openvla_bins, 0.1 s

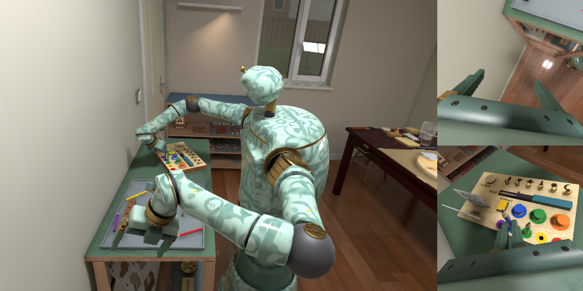R -303 29 1455, 31 40 86, 86 26 -43, 8. L -199 256 652, -48 78 40, 85 32 42, 105. Base. Camera 735, 6 -91 -41

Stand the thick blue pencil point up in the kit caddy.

128 129 129 128 128 128 17 128 128 128 128 128 128 244 128 128 128
